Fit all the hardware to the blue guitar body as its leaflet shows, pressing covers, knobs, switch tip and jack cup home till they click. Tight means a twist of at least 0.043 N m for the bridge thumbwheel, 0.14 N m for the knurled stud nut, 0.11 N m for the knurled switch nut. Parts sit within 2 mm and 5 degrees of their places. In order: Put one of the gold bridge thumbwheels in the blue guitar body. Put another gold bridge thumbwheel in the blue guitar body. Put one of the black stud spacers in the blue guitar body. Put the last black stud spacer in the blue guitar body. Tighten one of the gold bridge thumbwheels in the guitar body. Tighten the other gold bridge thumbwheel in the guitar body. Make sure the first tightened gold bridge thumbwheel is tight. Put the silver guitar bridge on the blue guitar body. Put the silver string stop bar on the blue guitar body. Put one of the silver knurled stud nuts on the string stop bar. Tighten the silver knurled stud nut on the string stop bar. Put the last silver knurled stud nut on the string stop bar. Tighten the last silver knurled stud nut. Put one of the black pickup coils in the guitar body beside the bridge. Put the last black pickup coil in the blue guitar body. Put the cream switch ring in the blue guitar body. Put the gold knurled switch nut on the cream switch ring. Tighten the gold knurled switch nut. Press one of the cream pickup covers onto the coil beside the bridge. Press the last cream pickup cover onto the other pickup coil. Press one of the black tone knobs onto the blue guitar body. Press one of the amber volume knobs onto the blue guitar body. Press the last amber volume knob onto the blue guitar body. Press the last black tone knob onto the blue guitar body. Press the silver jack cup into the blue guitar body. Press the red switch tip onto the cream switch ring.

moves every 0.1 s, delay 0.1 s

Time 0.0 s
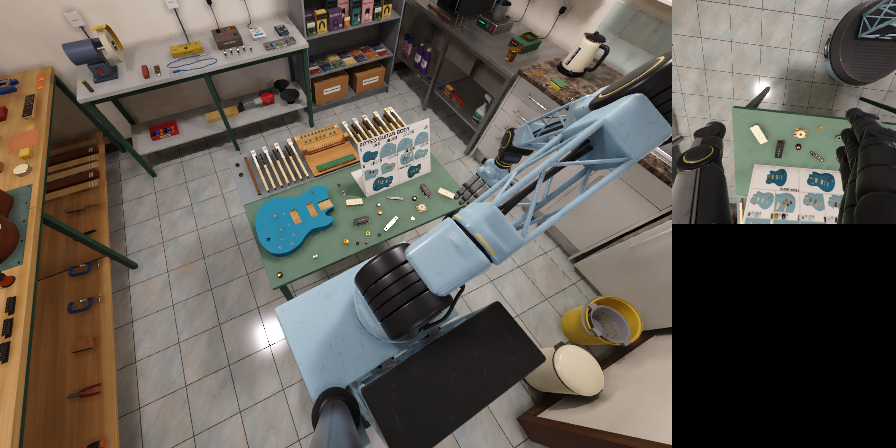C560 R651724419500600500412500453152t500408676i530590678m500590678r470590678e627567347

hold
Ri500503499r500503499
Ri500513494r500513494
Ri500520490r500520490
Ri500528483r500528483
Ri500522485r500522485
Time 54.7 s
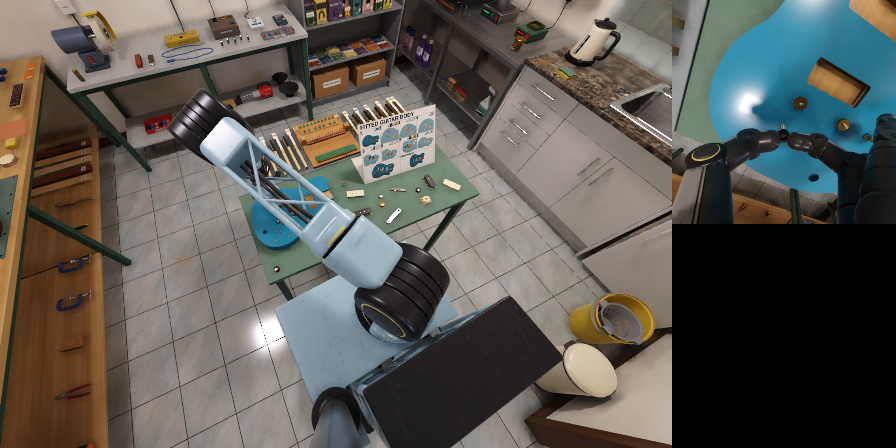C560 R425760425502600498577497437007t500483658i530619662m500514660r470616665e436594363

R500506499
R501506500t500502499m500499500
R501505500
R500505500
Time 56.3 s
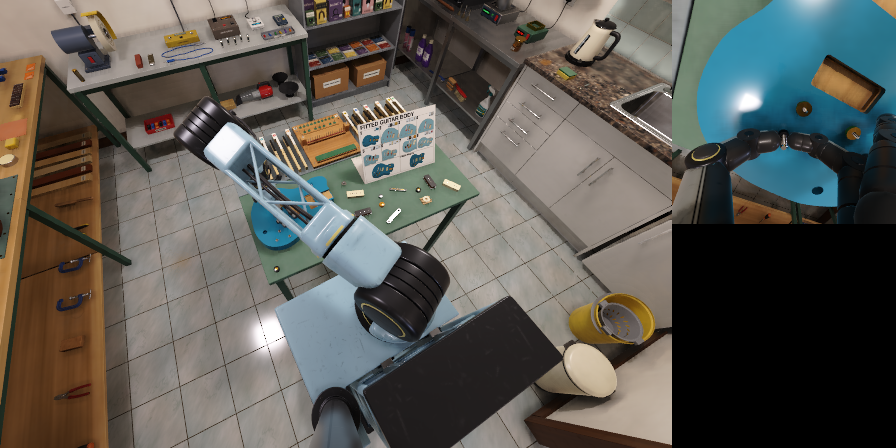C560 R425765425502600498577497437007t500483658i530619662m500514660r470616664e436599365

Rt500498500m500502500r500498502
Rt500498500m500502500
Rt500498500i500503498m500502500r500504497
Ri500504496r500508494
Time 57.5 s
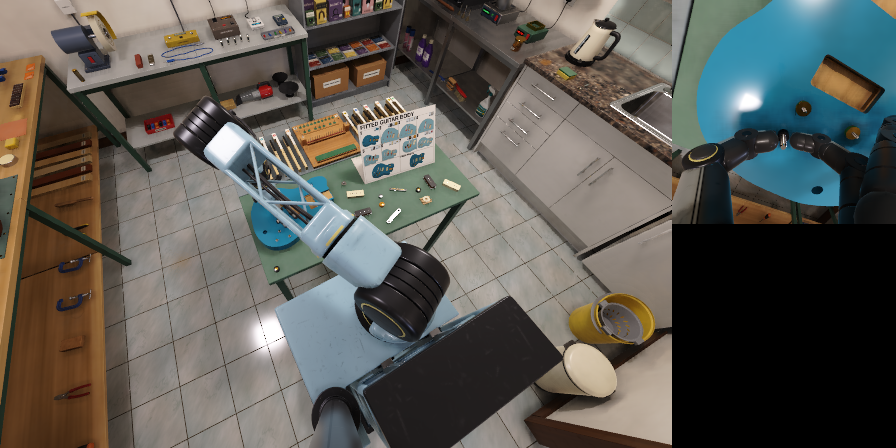C560 R425765424502600498577497437013t500481658i530623658m500517660r470624657e436598364

R500479500i500502498
R500474500
R500478500i500503497
R500486500
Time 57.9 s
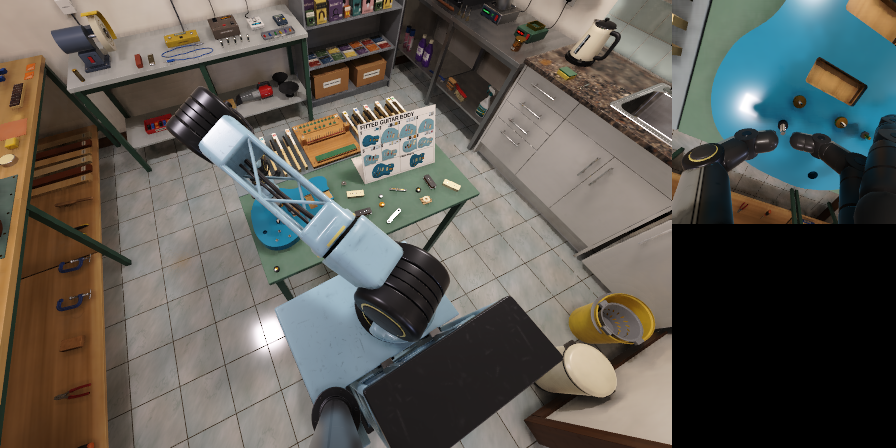C560 R425756425502600499577498437013t500481658i530623659m500517660r470624657e436590363

R500494500
hold
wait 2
Rt500495505m500505504
Rt500478516m500523515
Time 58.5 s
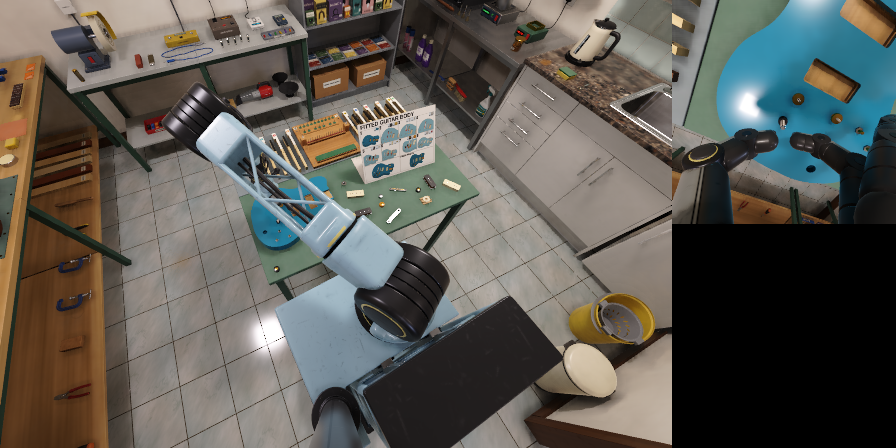C560 R425754425502600498577497437013t500481658i530622659m500517660r470624657e436589362

Rt500451522m500550521
Rt500435514m500558514
Rm500549503
Rm500529497
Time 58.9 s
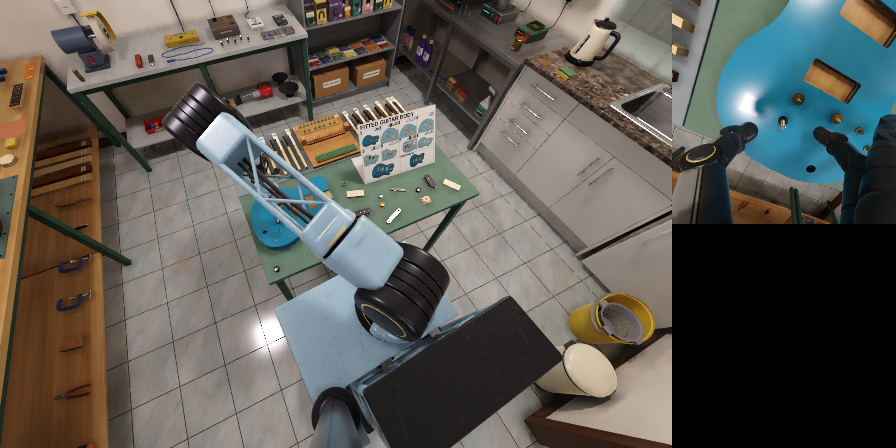C560 R425754425502600498577497437117t500430681i530622659m500571682r470624657e436589362

Rt500486496m500513497
hold
Rt500496498
R501496500500499500500
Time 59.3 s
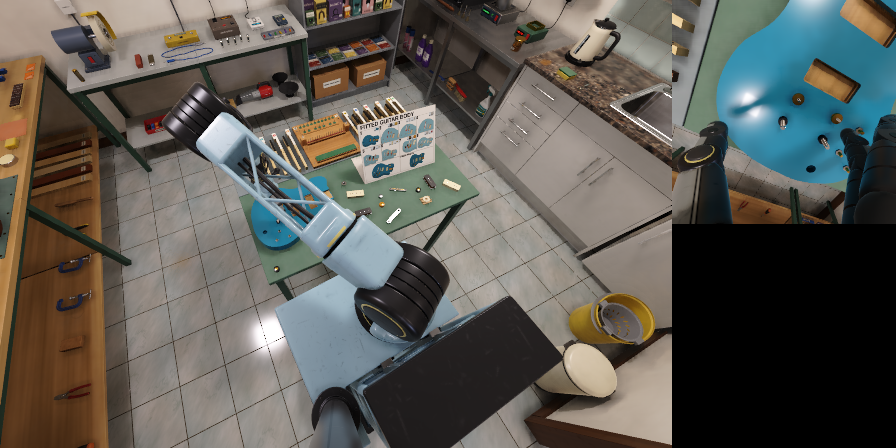C560 R425754425502600498577497437152t500409677i530622659m500590678r470624657e436589362

R500492500500497500500t500499499i500502498
R500490500500488500500t500503500m500496500
R501493500500476500500t500507500m500493500
R503497501499464500500t500510500i500503497m500490500
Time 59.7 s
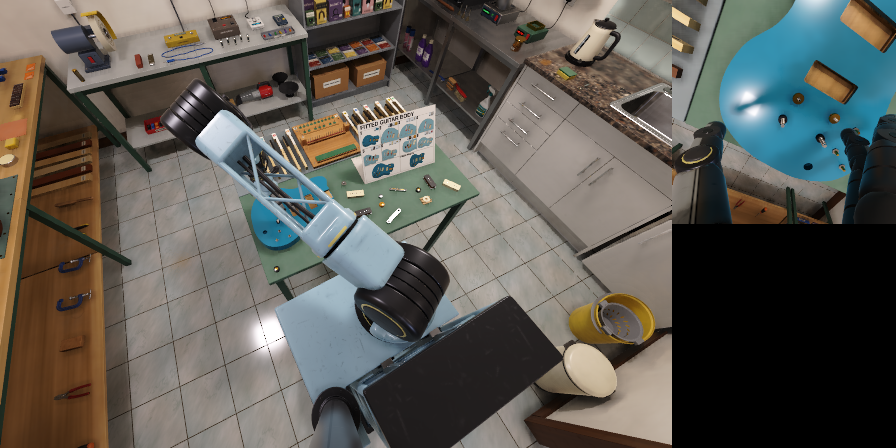C560 R425751425502600499584497446152t500410676i530621660m500588679r470624657e438586362

R503499501499457500500t500510499m500490499e517491516
R503499501500453500500t500509499m500490499
R503499501500451500500t500507499m500490499
R504500501500451500500t500506500m500490500
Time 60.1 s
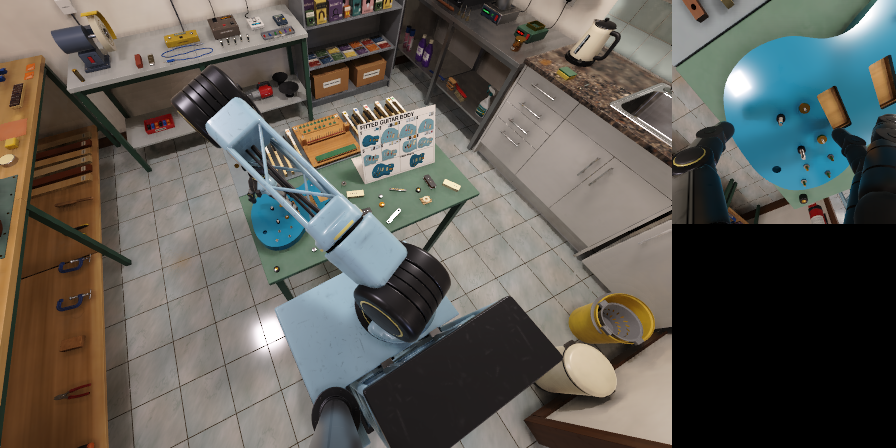C560 R426751425503600500600497505129t500422676i530621661m500574678r470624657e445583369

R504500501500451500500t500506500m500489500
R504500501500451500500t500507500m500489500
R503499501500451500500t500508500m500488500
R503499501501451500500t500508499m500488500
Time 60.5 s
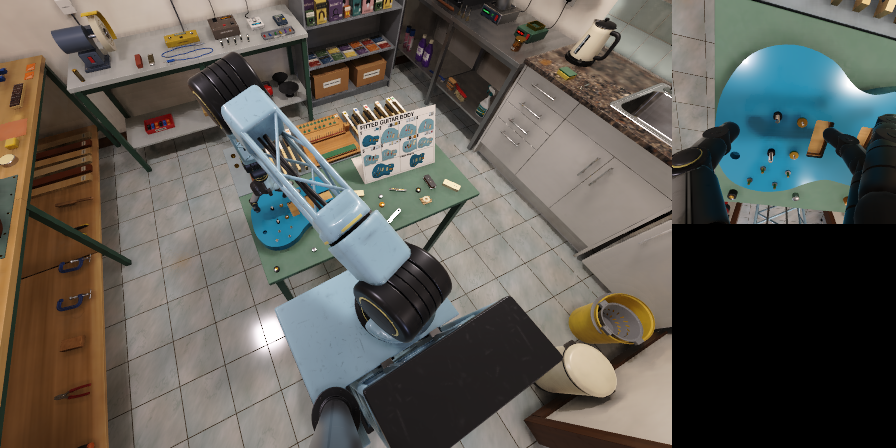C560 R428751425503600502572497569109t500429676i530621661m500561678r470624657e453580375

R504500501501451500500t500508500m500488501
R504500501500451500500t500509500m500488500e527497520
R504500501500451500500t500509500m500488500
R504499502500451501500t500510500m500488500
